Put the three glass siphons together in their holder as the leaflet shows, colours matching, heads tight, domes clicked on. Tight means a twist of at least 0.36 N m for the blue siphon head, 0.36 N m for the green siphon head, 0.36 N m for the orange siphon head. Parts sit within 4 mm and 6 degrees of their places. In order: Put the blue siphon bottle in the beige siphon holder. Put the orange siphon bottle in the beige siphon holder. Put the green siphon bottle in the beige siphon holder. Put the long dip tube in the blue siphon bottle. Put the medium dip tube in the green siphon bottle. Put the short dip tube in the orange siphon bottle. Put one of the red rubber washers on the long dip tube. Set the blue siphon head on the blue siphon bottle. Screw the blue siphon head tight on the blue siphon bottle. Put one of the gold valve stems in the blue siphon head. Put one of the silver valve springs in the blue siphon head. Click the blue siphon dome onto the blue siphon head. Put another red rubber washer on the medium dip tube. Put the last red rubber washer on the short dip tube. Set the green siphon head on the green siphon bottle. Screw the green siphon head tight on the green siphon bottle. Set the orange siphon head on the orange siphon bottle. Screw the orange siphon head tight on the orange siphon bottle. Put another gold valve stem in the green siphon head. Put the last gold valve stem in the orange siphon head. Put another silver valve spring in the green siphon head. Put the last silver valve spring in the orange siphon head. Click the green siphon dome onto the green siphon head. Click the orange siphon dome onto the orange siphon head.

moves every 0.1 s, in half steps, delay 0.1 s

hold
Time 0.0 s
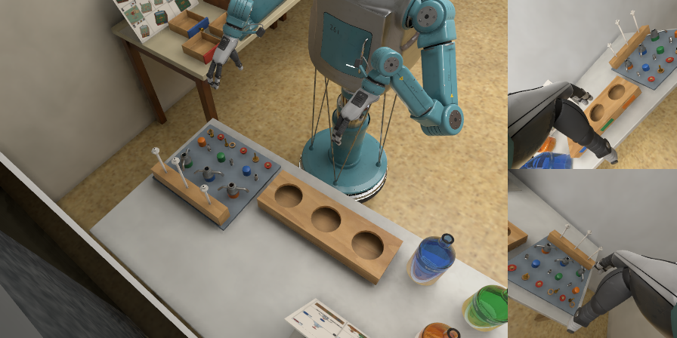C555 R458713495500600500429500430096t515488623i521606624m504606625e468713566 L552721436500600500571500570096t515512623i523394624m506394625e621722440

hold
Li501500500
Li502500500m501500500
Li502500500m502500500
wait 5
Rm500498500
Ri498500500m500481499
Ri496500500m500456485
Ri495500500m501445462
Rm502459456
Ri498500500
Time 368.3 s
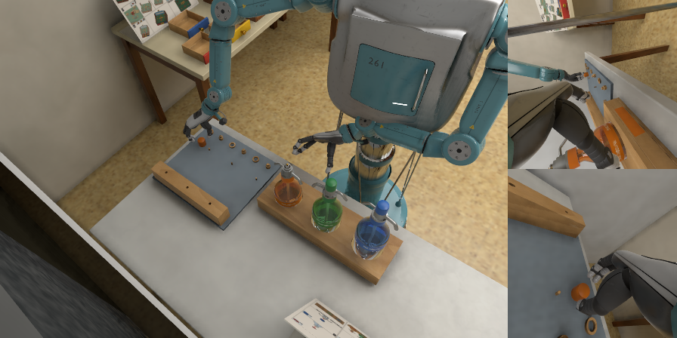C555 R421779483498600500401498489047t515516625i524578625m507578626e465668515 L525763437447557438576500435096t516519619i521387621m504387622e625715411

R500518500
R500508500
hold
hold
Rt501504500i500497500m500496500
Rt501506500i500495500m500494500
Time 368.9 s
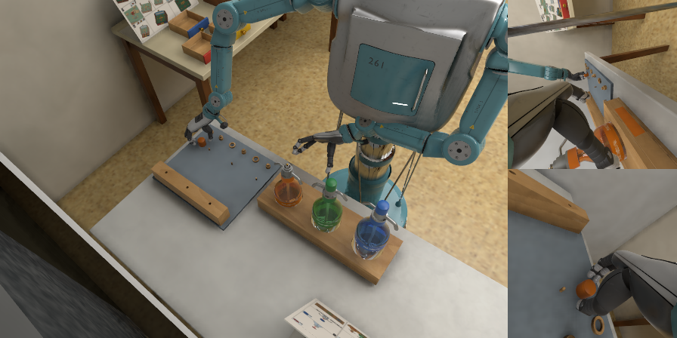C555 R421782483498600500401498489046t515516625i524578625m506577626e465670514 L525763437447557438576500435096t516519619i521387621m504387622e625715410

Ri500495500
Rt500505500i500495500m500494500
Rt500505500i500495500m500494500
Ri500495500m500494500
Rt500505500i500495500m500494500
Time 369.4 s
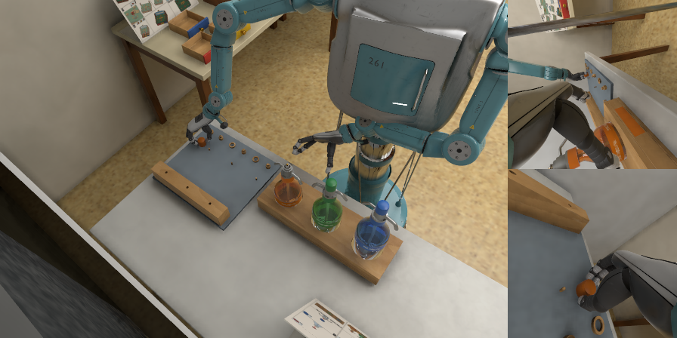C555 R421782483498600500401498489029t515524625i524569625m506568626e465670514 L525763437447557438576500435096t516519619i521387621m504387622e625715410

Rt500505500i500495500m500494500
Rt500500499i500495500m500499499
Rt500505498i500498499m500497498
R500502500t500512497i499497499m500495498
Rt501517496i499495498m500493497
Rt501513497i499496499m500494498
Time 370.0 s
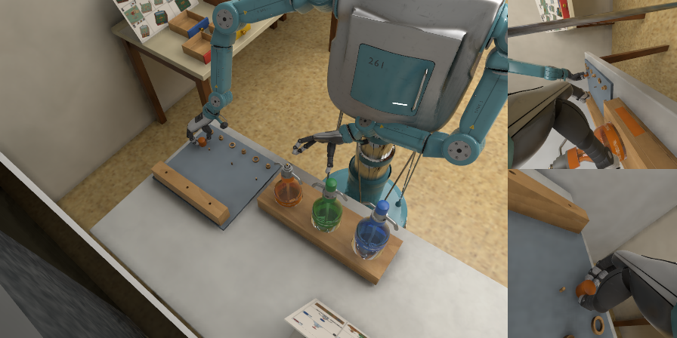C555 R421782483498600500401498489025t515526624i524566625m507565626e465670514 L525763437447557438576500435096t516519619i521387621m504387622e625715410

Ri499495499
hold
Rm499493498
Rt501512497i499494498
Rt501513497
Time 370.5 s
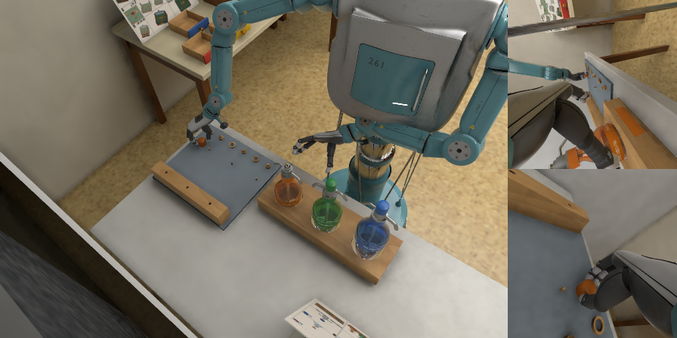C555 R421782483498600500401498489025t515526624i524566625m506565626e465670514 L525763437447557438576500435096t516519619i521387621m504387622e625715410

R500490500
R500472500
R507448490500498500500t501514497
R520428475500496500500i499493498m500493497
R534420460500494500500t502515496m500492497
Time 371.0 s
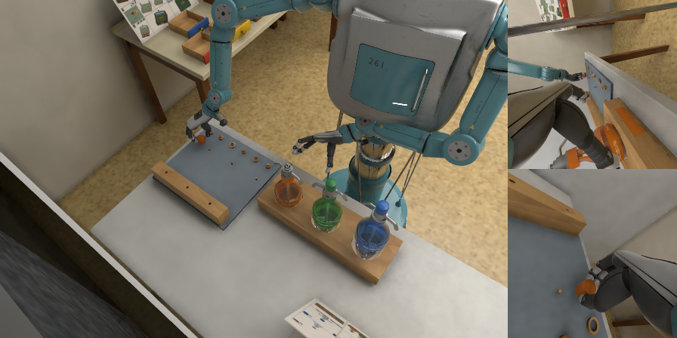C555 R423772481497600500401497487024t515526624i524566625m506565626e464663519 L525763437447557438576500435096t516519619i521387621m504387622e625715410

R547422445500492500500t502516496
R557428435500490500500
R562434431500488500500t501516496
R566440432501488498500
R569444429501486498500
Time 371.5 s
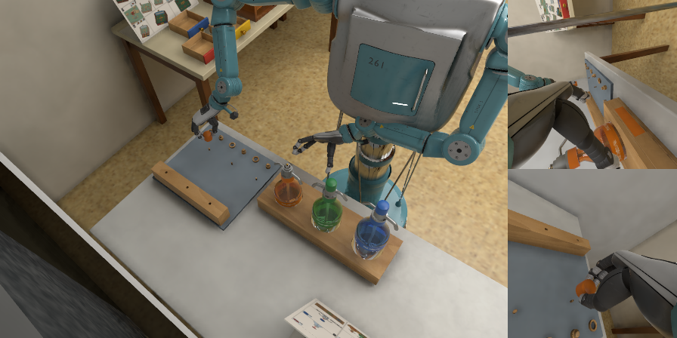C555 R436755467497600500402497479024t516527624i524566625m506565625e465656524 L525763437447557438576500435096t516519619i521387621m504387622e625715411

R570446430500486500500
R572448428498484499500e492500474
R573450429498484499500
R575452431500484500500
R579454431501484498500
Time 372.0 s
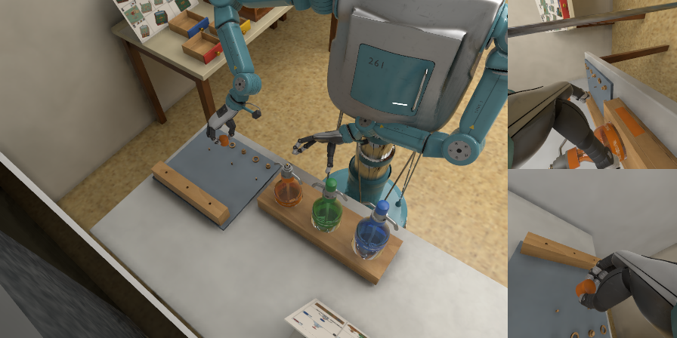C555 R458740447497600499406497465024t516527624i524566625m506565625e462656517 L525763437447557438576500435096t516519619i521387621m504387622e625715410

R579454431501484498500
R579456431500482500500e489510433
R581456433500482500500e491508424
R583456437500484500500e495510418
R585458438500486500500e501510410
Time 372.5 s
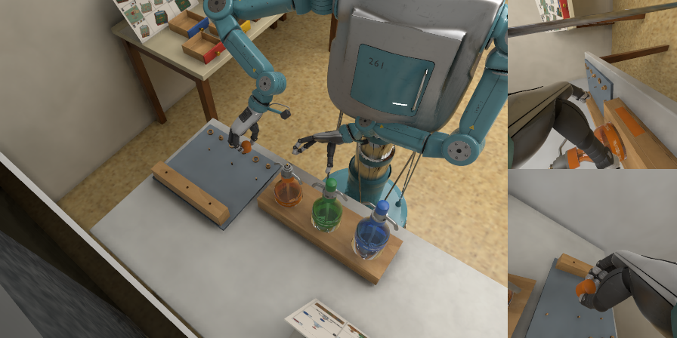C555 R477729431497600499412497452024t516527624i524566625m506565625e460659499 L525763437447557438576500435096t516519619i521387621m504387622e625715410

R586460439500486500500
R586458439500486500500
R583462447500488500500
R573468454500492500500e523504413
R553480467500494500500e521498434
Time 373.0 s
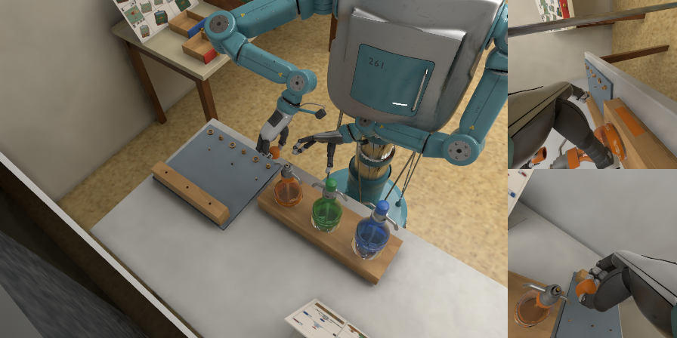C555 R499718416497600499418497442024t516527624i524566625m506565625e465662474 L525763437447557438576500435096t516519619i521387621m504387622e625715410

R531494481
R515504493501498498500
hold
hold
hold
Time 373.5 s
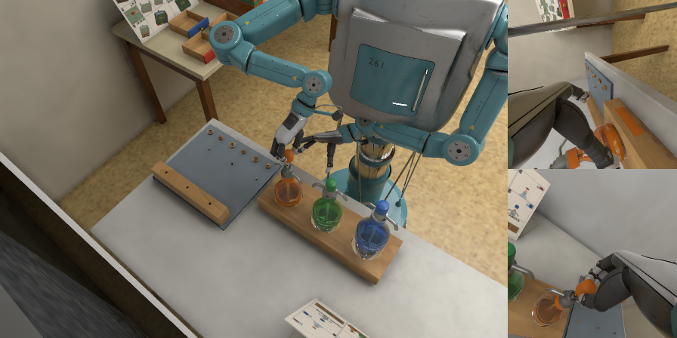C555 R505717413497600499420497440024t516527624i524566625m506565625e467662469 L525763437447557438576500435096t516519619i521387621m504387622e625715410

R497512500
R496526499
R496532499
R497530500
R499528502
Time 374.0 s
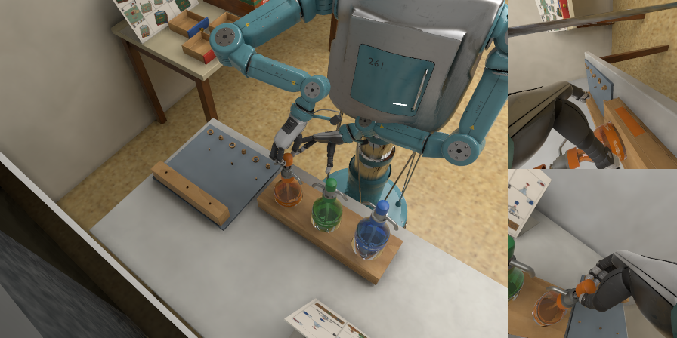C555 R504724413497600500420498440024t516527624i524566625m506565625e467665470 L525763437447557438576500435096t516519619i521387621m504387622e625715410

R499526502
R500522500t500516495i499492498
R500520500
R500516500
R500510500
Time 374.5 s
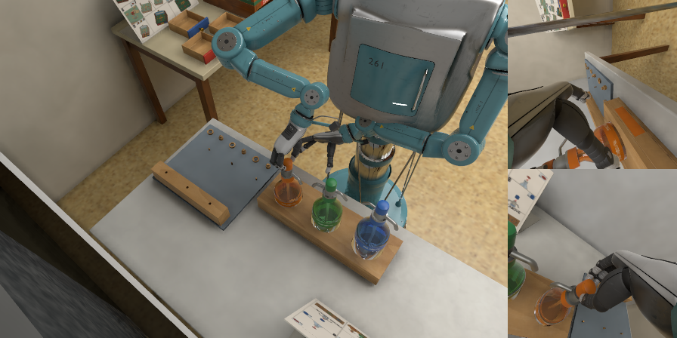C555 R504729413497600499420498440024t515527624i524566625m506565625e468668471 L525763437447557438576500435096t516519619i521387621m504387622e625715410

R500508500
R500508500
R500506500
hold
hold
R500500500
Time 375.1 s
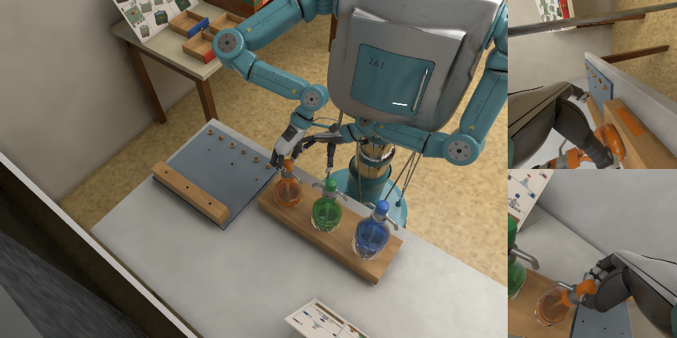C555 R504730413497600499420497440024t514527624i524566625m506565625e468668471 L525763437447557438576500435096t516519619i521387621m504387622e625715410

R500496500
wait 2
Rt501512498i499494499m500494498
Rt500504499i500498499m500498499
Rt500499500i500501500m500501500
Rt500499500m500501500
Rt500499500i500502500m500502500
Rt500498500i500502500m500502500
Rt500495500i500506500m500507500
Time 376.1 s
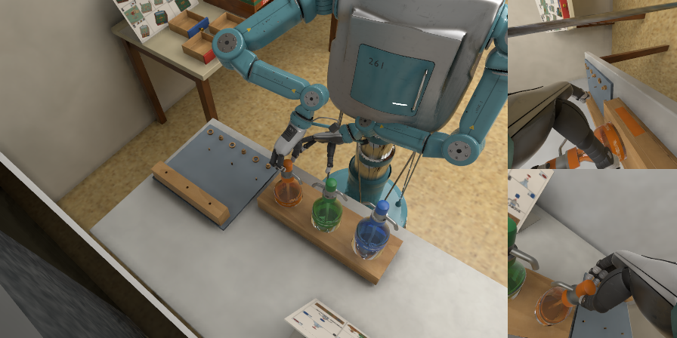C555 R504729413497600499420497440030t514523624i524569625m506568626e468668471 L525763437447557438576500435096t516519619i521387621m504387622e625715410

Rt500494500i500506500m500508500
Rt501496500i500505500
hold
R500500500
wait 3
R500484500e498486496
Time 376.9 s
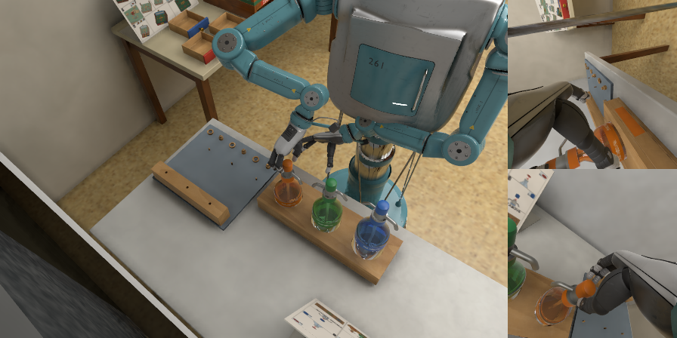C555 R504729413497600499420497440042t515519624i524575625m506576626e468668471 L525763437447557438576500435096t516519619i521387621m504387622e625715410

R500468500
R498462499
R494466501
R477468498
R456470496
